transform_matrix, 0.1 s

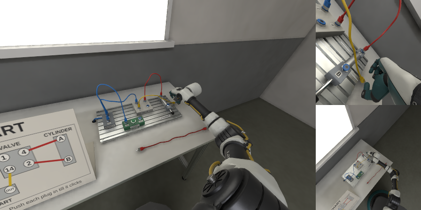R 526 -628 37, 16 -19 -97, 98 -9 18, 17, tips 17 24 106, 17 69 107, 6 43 74, -10 40 66, -22 39 59. Base. Head -41 36. Camera 111 -63 565, 55 -53 -65, -65 -76 7
matrix: 0.123 0.980 0.159 0.526 0.977 -0.091 -0.195 -0.628 -0.176 0.179 -0.968 0.037; gripper: 0.017; thumb: 0.017 0.024 0.106; index: 0.017 0.069 0.107; middle: 0.006 0.043 0.074; ring: -0.010 0.040 0.066; little: -0.022 0.039 0.059
base: 0.000 0.000 0.000
head: -0.715 0.620

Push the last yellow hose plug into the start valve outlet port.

matrix: 0.123 0.980 0.159 0.525 0.977 -0.091 -0.195 -0.628 -0.176 0.179 -0.968 0.026; gripper: 0.011; thumb: 0.018 0.029 0.106; index: 0.018 0.065 0.107; ring: -0.010 0.041 0.065; little: -0.021 0.039 0.059
